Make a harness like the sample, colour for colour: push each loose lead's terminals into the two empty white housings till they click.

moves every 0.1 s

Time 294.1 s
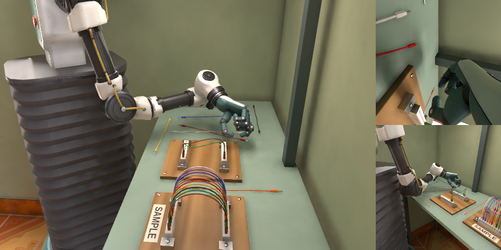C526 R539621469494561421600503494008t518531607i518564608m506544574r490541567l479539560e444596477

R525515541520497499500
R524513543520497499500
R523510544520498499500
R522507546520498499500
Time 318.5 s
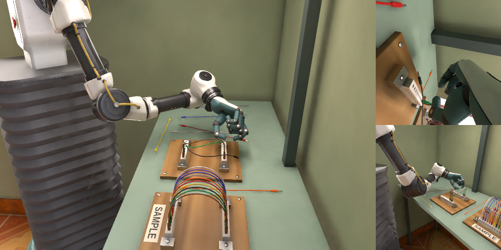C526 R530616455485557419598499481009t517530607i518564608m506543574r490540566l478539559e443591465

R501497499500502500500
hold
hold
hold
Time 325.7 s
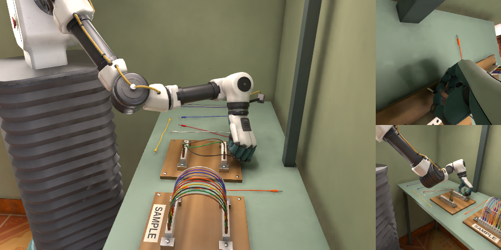C526 R534630451465593508548525416000t517536606i519552608m507544574r490540566l479539559e459577453

Rt502514490i504484488m500500497r500500497l500500498
Rt503521484i503479481
Ri502481484m500500497r500500497l501500497
Rt504524484i504478482m500500497r500500497
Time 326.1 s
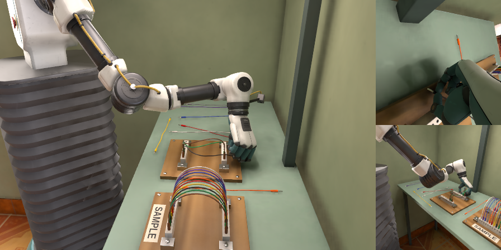C526 R534631451465593508548525416000t517536606i520551607m507544571r490540563l479539557e459577453

Rm500500497r500500497l501501498
Rm500500497r500500497l500500498
hold
Ri505479480m500500497r500501497l500500498
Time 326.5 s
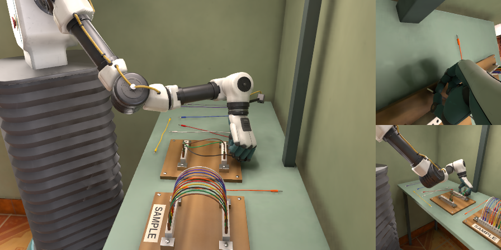C526 R534631451465593508548525416000t518536606i519550608m507544567r490540560l479540554e459577453

hold
R498497500m500500497r500501498l500501498
R499493500
R499489500
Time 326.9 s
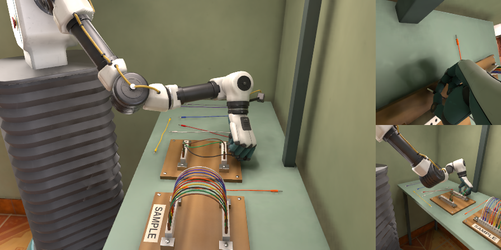C526 R534629451465593508548525416000t518536606i519550608m507544564r490541557l479541552e459577452

R499486501m500501499r499501499l500501499
R499488501
hold
Rr500502499
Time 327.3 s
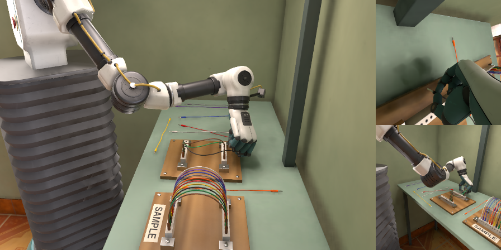C526 R534626451465593508548525416000t518536606i519550608m507545563r490542556l478542551e459576451

hold
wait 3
R499492500498498500500
R498486500496495500500
R498484500494492499500
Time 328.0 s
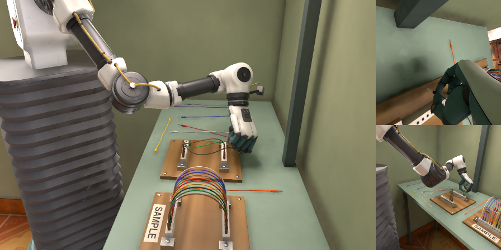C526 R534624451464593504550523417000t518536606i519550608m507545563r490543556l478542551e459576451

R498487500492489499500
R498491501489487499500
R498493502488486499500
R497493502487485499500i506478479
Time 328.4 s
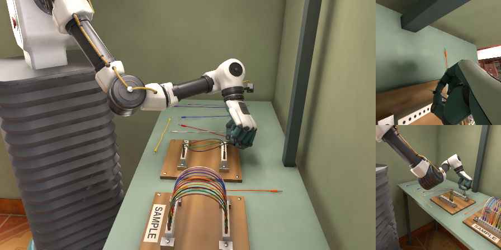C526 R534620450467593483566509426000t518536606i519550608m507545563r490543556l478542551e457579452

R497492502486485499500
R496491503485486500500
R495489504485487500500
R495488504485487500500
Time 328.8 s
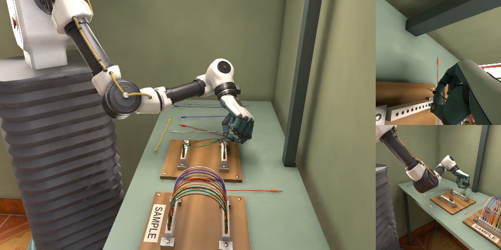C526 R533616450473587458580495440000t518536606i519550608m507545563r490543556l478542551e452583456

R494488504485488501500
R494489503485488502500
R494491502484488503500
R493495501484489505500
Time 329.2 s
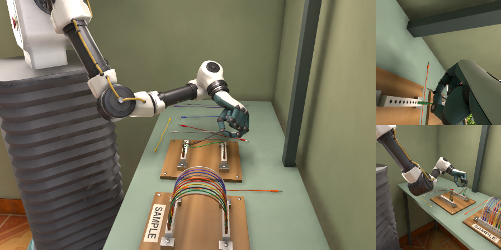C526 R531612451480574436589487456000t518536606i519550608m507545563r490543556l478542551e447587459

R494498499484490506500
R494500497485490507500
R494501497485490508500
R494502498485490508500
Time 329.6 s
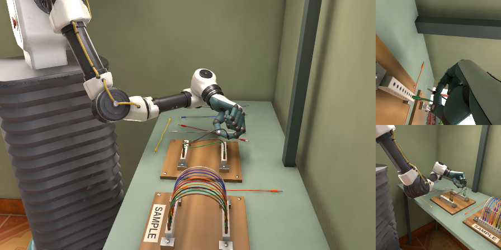C526 R529612449483556419595489472000t518536606i519550608m507545563r490543556l478542551e443589460

R495502499485490508500
R495503499486491509500
R495503500486492509500
R496505499488493507500
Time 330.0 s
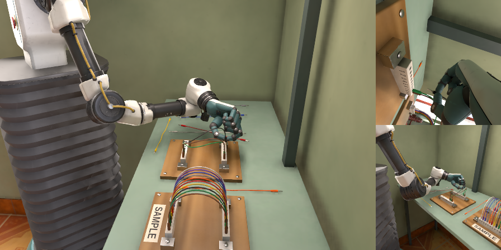C526 R528613448488537408599496486000t518536606i519550608m507545563r490543556l478542551e439591461

R496507498491494505500
R497510497494496503500
R498510497497498502500
R499509498t503523484i506478478
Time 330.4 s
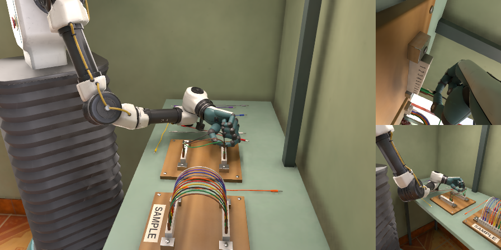C526 R527616447491530405600500491000t518536606i519550608m507545563r490543556l478542551e436592461

R499506499
R499503500
hold
hold
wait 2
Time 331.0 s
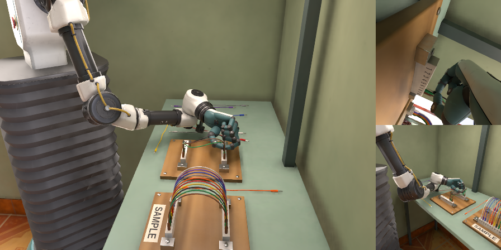C526 R527619446491530405600500491000t518536606i519550608m507545563r490543556l478542551e436592462

R500500501499500500500
R500502501
R499503501
R499502501
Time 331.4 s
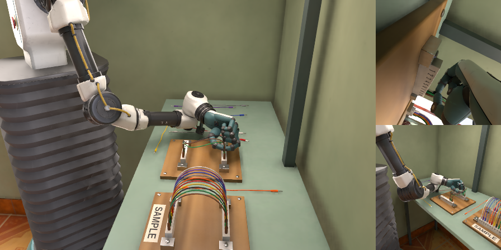C526 R527620446491529405600500491000t518536606i519550608m507545563r490543556l478542551e436592462

R499501501
hold
hold
R500502502502500500500
R500504502504500500500
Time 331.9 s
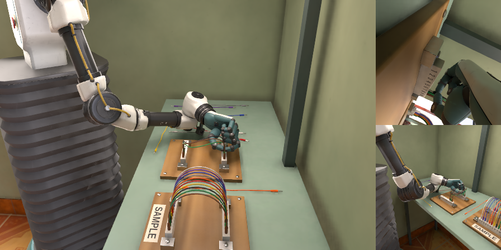C526 R527620446491530405600500491000t517536606i519550608m507545563r490543556l478542551e436592462

R499504502504500499500
R499504502503500499500
R499504502502500500500
hold
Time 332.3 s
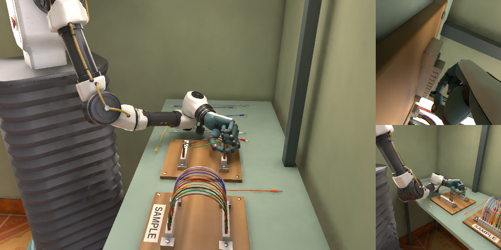C526 R527622446492533406600499491000t516537606i519551609m507545563r490543556l478542551e436592462

Rt504522485i506478477
hold
hold
hold
R499500502t505520487i506479479
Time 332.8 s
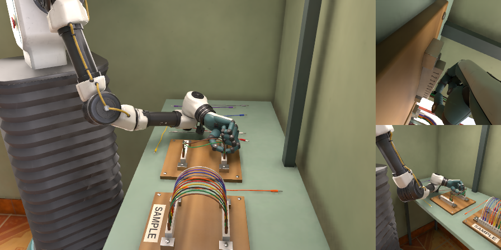C526 R527622446492534406600500491000t516537606i519551609m507545563r490543556l478542551e436592462

R500499502t502510495i503489492
R500498502t500499500i500501500
R499497501t500497500i500502501
R499492501501500500500t500495500i500505500
R499488500t500493501i498511499m500499504r500499502l500499501
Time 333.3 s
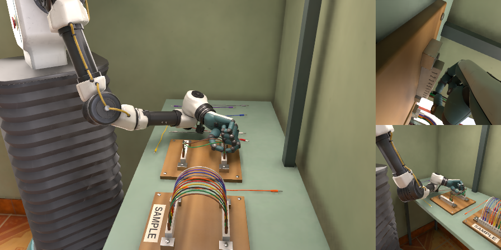C526 R527621447491535407600500491000t516534606i519553609m507545563r490543556l478542551e435592462

R498486500501500500500t501498500i499509499m500498507r500498506l501498505
R498489500t501502500i499505499m500498507r500499505l500499504
R499492500m500500506r500499503l500499503
Ri500499500m499501505r500500502l500500502
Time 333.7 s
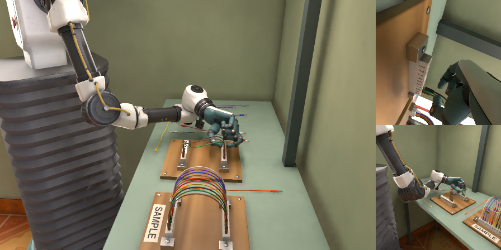C526 R527617446491535407600500491004t517533606i518561608m507543571r490541561l478540555e436592460

Rm500500502r500500502
R499499501m500500502r500500502l501500502
Rr500500502
Rr500500502l500500502
Rr500500502l500500502
R500499501
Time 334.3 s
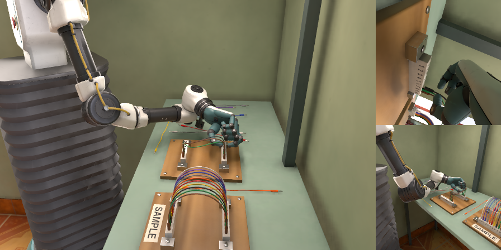C526 R527617446491535407600500491003t517534606i518561608m507543574r490541565l478539559e435592460

Rr500499501
Rr500499501
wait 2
Rt500504500i501495500
hold
Ri500495500
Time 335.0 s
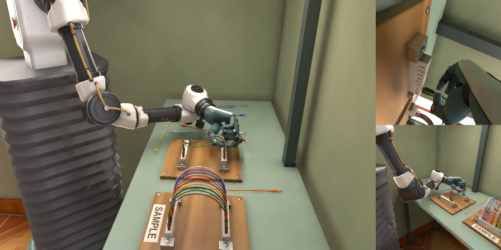C526 R527617446491535407600500491000t517537606i519557608m507543574r490540566l478539560e436592460

Rt500502500i500495500
Ri500495500
Rt500502500i501495499
Rt500503500i501495498
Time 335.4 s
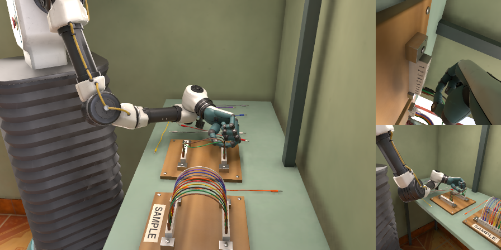C526 R527617447491535407600500491000t517538607i519551608m507543574r490540566l478539560e436592460

Rt500504500i501496498
Rt500505500
Rt500501499i500499499
R498499501501500499500t502510494i502490493m500500499r500500498l501500499
